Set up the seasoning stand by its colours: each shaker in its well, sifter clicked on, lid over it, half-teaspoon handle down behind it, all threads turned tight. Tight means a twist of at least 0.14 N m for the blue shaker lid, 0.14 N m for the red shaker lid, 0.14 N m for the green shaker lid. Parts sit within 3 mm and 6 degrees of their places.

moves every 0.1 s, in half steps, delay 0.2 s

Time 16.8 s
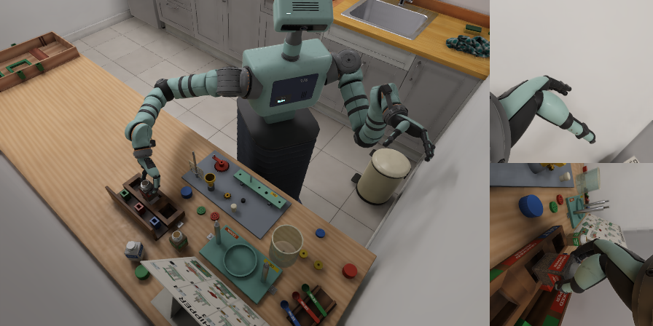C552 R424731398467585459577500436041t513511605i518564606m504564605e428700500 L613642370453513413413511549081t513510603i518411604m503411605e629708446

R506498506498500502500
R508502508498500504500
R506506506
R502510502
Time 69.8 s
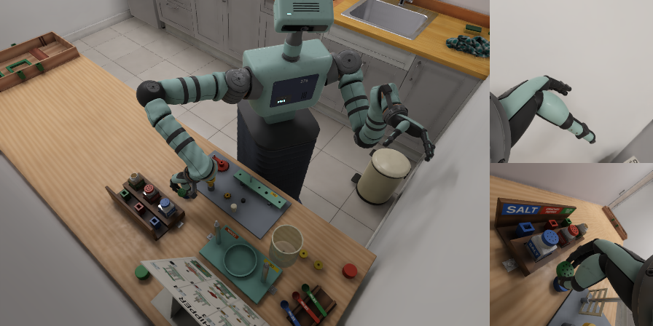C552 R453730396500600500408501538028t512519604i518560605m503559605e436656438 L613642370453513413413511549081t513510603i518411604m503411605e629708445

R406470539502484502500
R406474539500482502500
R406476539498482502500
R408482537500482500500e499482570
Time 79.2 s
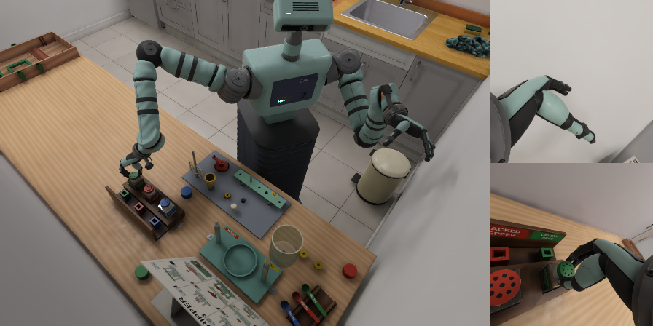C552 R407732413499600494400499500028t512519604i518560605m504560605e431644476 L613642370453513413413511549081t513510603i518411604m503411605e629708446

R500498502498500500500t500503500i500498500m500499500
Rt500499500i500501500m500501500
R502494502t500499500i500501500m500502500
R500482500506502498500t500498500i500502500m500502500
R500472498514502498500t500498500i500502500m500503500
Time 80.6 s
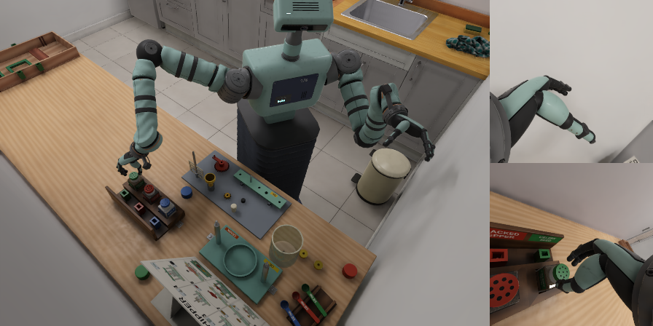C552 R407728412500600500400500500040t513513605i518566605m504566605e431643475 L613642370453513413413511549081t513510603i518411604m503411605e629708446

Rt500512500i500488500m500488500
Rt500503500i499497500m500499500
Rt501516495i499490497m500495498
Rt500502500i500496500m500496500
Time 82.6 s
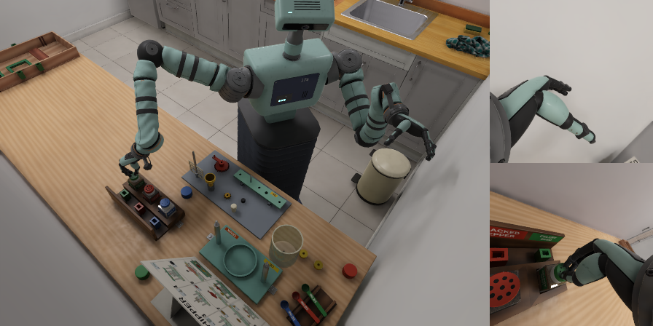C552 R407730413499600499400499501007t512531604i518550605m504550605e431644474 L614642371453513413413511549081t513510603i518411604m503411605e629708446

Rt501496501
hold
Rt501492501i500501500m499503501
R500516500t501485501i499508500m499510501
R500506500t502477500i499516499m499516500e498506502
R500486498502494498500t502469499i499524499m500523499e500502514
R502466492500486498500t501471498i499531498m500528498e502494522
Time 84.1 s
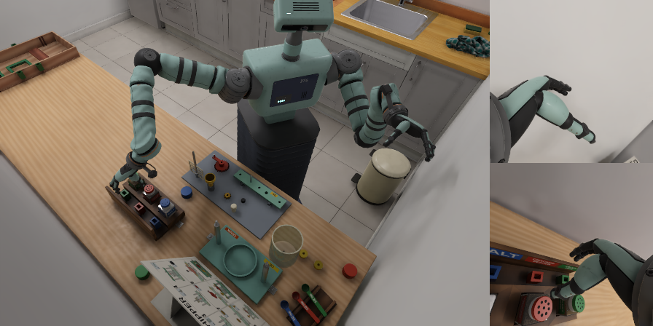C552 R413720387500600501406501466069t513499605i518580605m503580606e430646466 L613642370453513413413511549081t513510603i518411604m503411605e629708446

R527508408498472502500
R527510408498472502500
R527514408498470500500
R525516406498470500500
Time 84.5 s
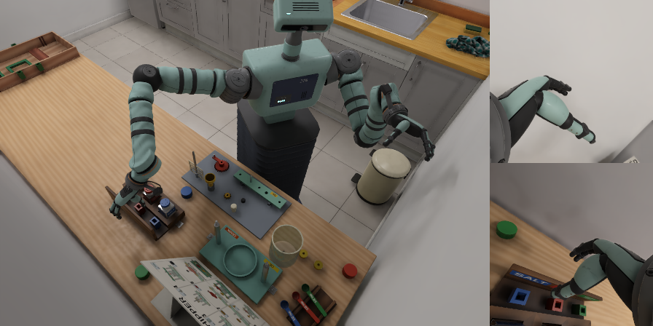C552 R419722367500600501416500446068t513499605i518580605m503580605e432651451 L613642371453513413413511549081t513510603i518411604m503411605e629708446

R525518408498470500500e533532422
R525520410498470500500
R525526416496472502500
R521536424498472502500
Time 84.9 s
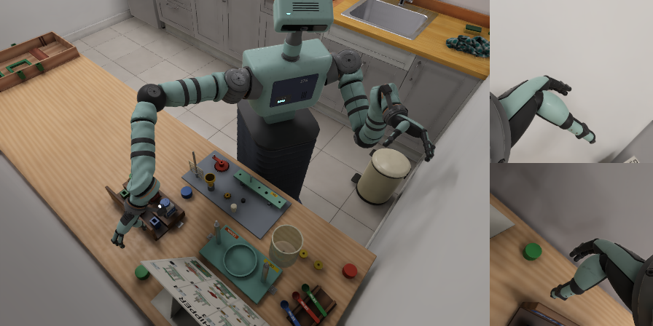C552 R424727346501600501430501429068t513499605i518580605m503580605e437658435 L613642370453513413413511549081t513510603i518411604m503411605e629708446

R516542442498470500500
R510548464498472500500
R504542484498476502500
R500530498498482500500
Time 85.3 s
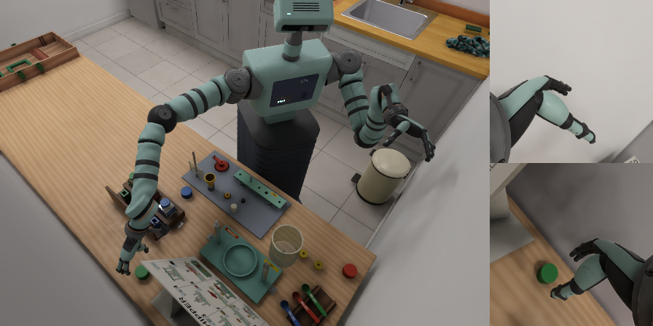C552 R428736330500600501447501415068t513499605i518580605m503580605e446667422 L613642370453513413413511549081t513510603i518411604m503411605e629708446

R500516504498490500500
R502506504498496500500
hold
hold
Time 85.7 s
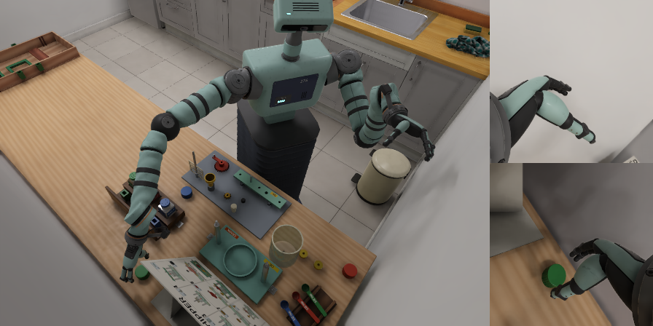C552 R428742329500600501457501410068t513499605i518580605m503580605e447673419 L613642370453513413413511549081t513510603i518411604m503411605e629708446

hold
hold
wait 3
R502496506
hold
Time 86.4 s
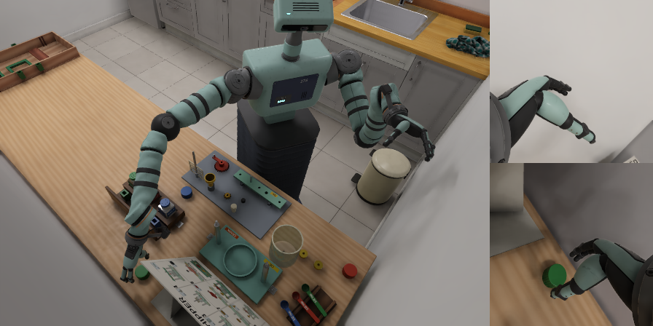C552 R428743329500600500457500409068t513499605i518580605m503580605e447674419 L613642370453513413413511549081t513510603i518411604m503411605e629708446

hold
hold
R502512504i500498501
R504528504t500511501i500491501m500496500
R502534504t500502500i500496500m500498500
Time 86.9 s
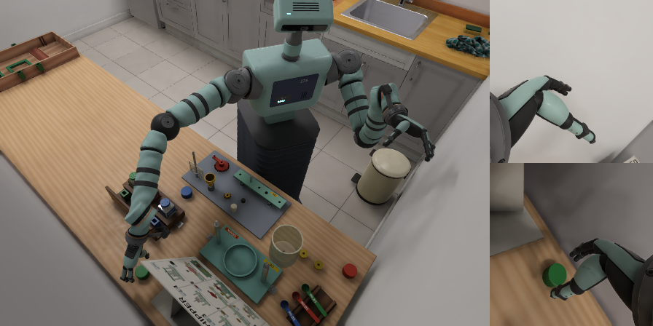C552 R428743329500600500457500410068t513499605i518580605m503580605e447674420 L613642370453513413413511549081t513510603i518411604m503411605e629708446

R502530502t500509501i500494501m500497500
R502520504t501523497i499486499m500491499
R502510504500498502500t500502500i500498500m500498500
Rt500493499i500505499m500501500
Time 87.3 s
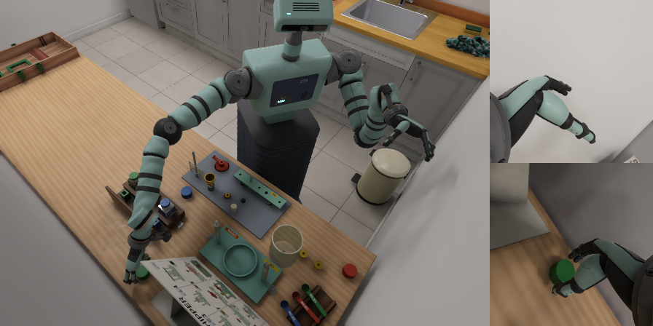C552 R428750329500600500457500410059t513504605i518574606m503577605e449678418 L613642370453513413413511549081t513510603i518411604m503411605e629708446

Rt500485499i500510499
R502496504t500491499i500506499
Rt500497500i500502500
Rt500504500i500496500m500497500
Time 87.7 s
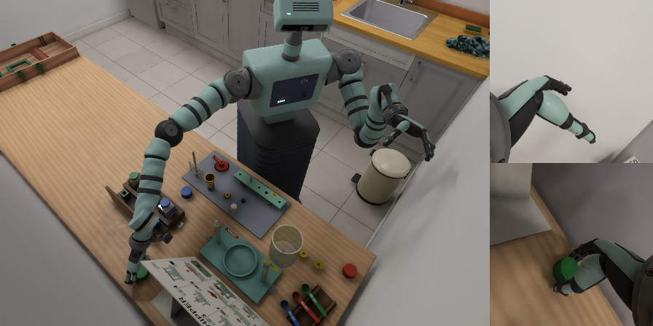C552 R428752329500600500458500409057t513505605i518574605m503575605e449679418 L613642370453513413413511549081t513510603i518411604m503411605e629708446

Rt500510500i500490500m500491500
Rt500512500i500487500m500488500
Rt500512500i500488500m500488500
Rt500504500i500497500m500499500
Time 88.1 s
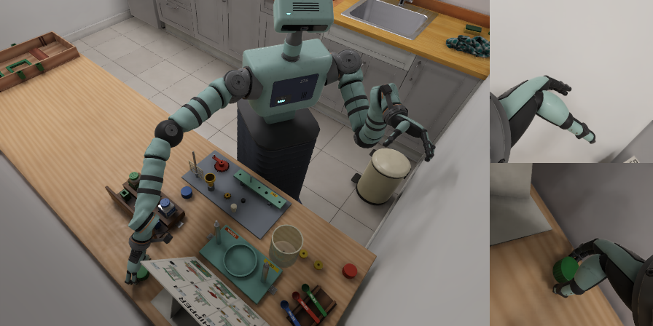C552 R428752329500600500458500409051t513508604i518570605m503571605e449680418 L613642370453513413413511549081t513510603i518411604m503411605e629708446

Rt501510498i500494499m500499499
Rt501517497i500490499m500498499
Rt501518497i500488498m500495499
Rt501518497i499486498m500493499
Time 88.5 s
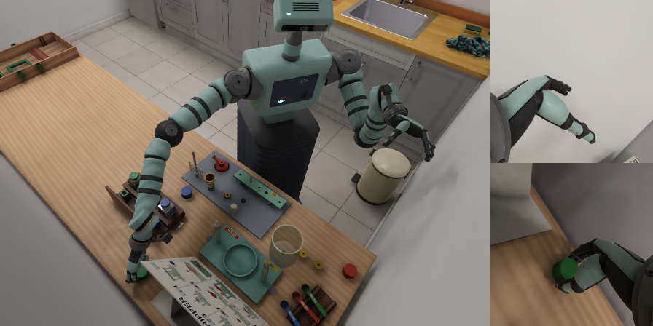C552 R428752329500600500458500409039t513514604i518565605m503566605e449679418 L613642370453513413413511549081t513510603i518411604m503411605e629708446

R502488504i499485497
R502478504498502500500t502518496
R502464506498508500500t502519496
R502450510500514500500
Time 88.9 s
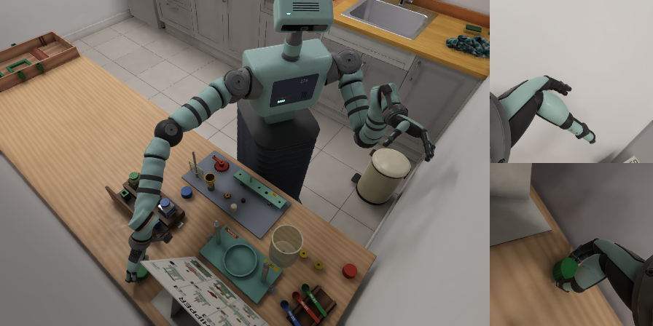C552 R428751329500600500458500409037t512515604i518564605m503564605e449679418 L613642370453513413413511549081t513510603i518411604m503411605e629708446

R498438524500520500500
R492430542500526500500
R486434564500530500500
R481444580500530500500
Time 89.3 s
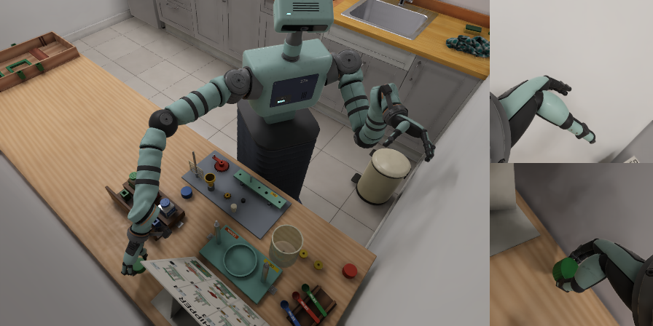C552 R428740332499600500447499415037t513515604i518564605m503564605e446671421 L613642370453513413413511549081t513510603i518411604m503411605e629708446

R479452590502530500500
R477460594502528498500
R477466596502528498500
R477470598502530500500
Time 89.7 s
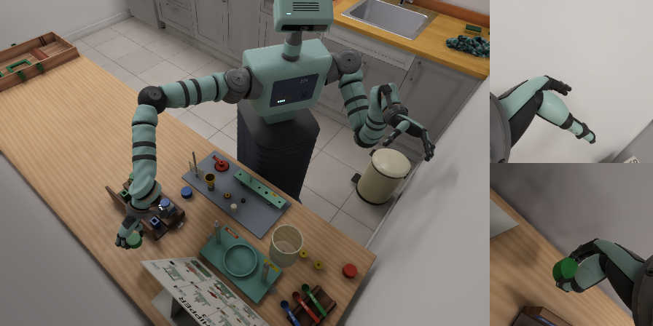C552 R423729349499600499429499429037t513515604i518564605m503564605e437659434 L613642370453513413413511549081t513510603i518411604m503411605e629708446

R477474598502530500500
R475476598502530500500
R475476598502530500500
R475478598502530498500e491480570
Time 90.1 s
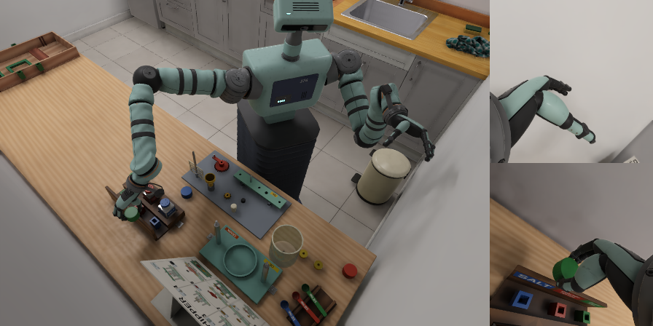C552 R418724370499600499415499447037t513515604i518564605m503564605e432651450 L613642370453513413413511549081t513510603i518411604m503411605e629708446

R475482600502528498500e495484570
R475484600502530500500e499482568
R477488598502530500500
R477492592502530500500
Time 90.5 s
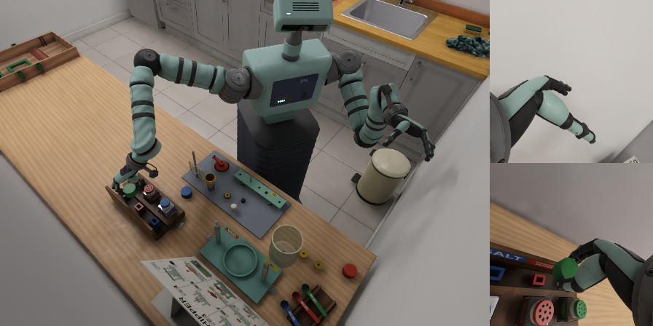C552 R412720391500600499406499466037t513515604i518564605m503564605e430646466 L613642370453513413413511549081t513510603i518411604m503411605e629708446

R479504580502530500500
R486512564502528500500
R492520538502524500500
R496524516500518498500e494510488
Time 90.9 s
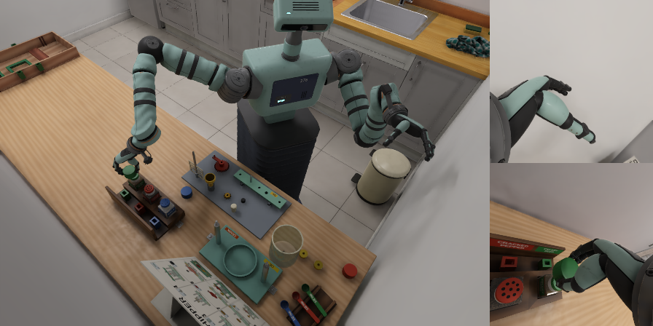C552 R408720409499600499401499489037t513515604i518564605m503564605e432642479 L613642371453513413413511549081t513510603i518411604m503411605e629708446

R500518508500510500500e494512490
R500506504500504500500
hold
hold
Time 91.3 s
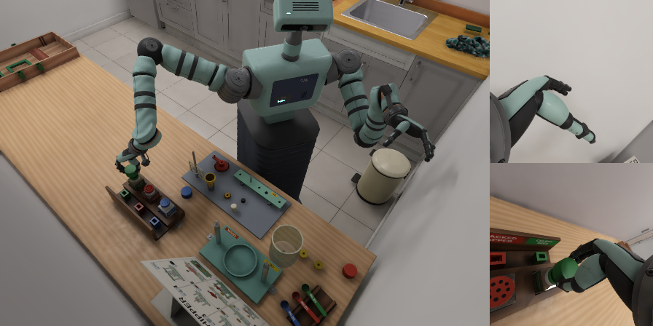C552 R407725413500600500400500500037t513515604i518564605m503564605e431643478 L613642370453513413413511549081t513510603i518411604m503411605e629708446

hold
hold
R502498502
hold
R502502502
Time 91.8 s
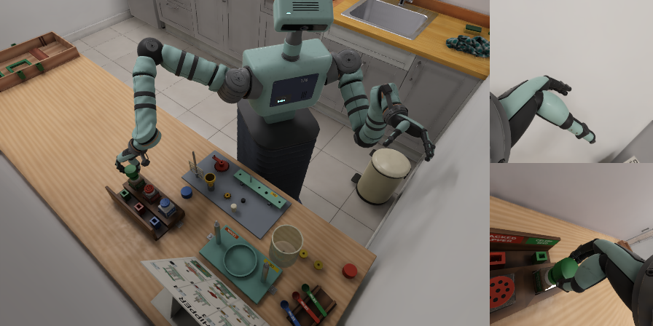C552 R407725413500600500400500500037t513515604i518564605m503564605e431643478 L613642370453513413413511549081t513510603i518411604m503411605e629708446

R504510502
R504516502502500500500
R502514502
R502512502
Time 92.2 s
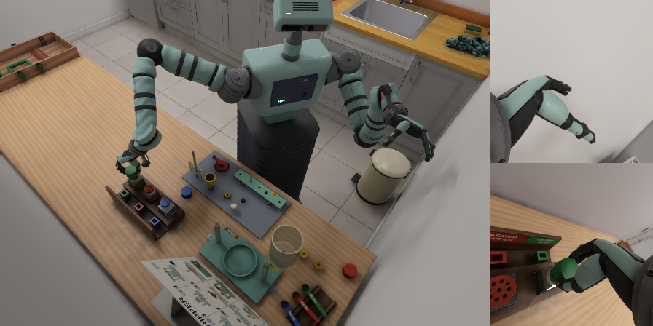C552 R407726413500600500400500500037t513515604i518564605m503564605e431643477 L613642370453513413413511549081t513510603i518411604m503411605e629708446

R502514502
R502512504
R502508504
R502506502
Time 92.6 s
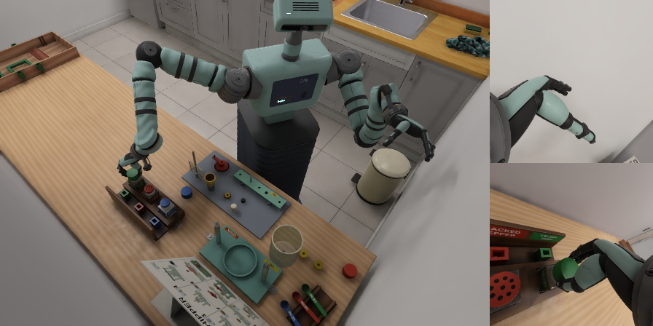C552 R407730412500600501400500500037t513515604i518564605m503564605e431644474 L613642370453513413413511549081t513510603i518411604m503411605e629708446

R500502502
R500502502498524500500
R500502502498566500500
R498500502500596500500
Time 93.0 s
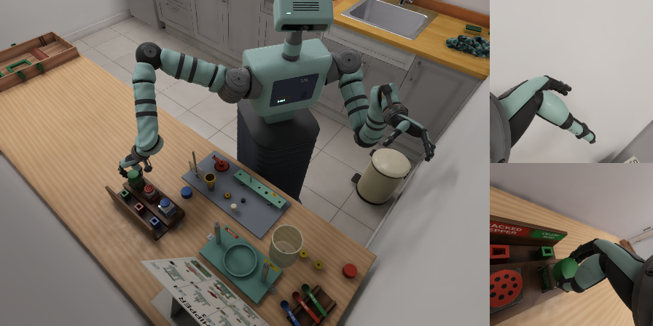C552 R407732413500600501400500500037t513515604i518564605m503564605e430645473 L613642371453513413413511549081t513510603i518411604m503411605e629708446

R500500502500604500500
R500500502500606500500
R500500504500606500500
R500500504500606500500
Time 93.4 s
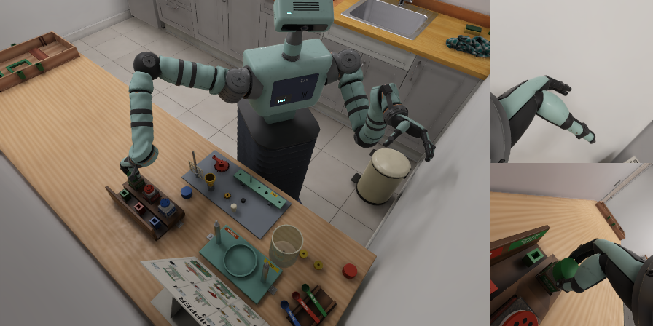C552 R407732412500600500419500558037t512515604i518564605m503564605e430648461 L613642370453513413413511549081t513510603i518411604m503411605e629708446

R500500504500606500500
R502500504500606500500
R502500504500606500500
R502500504500604500500
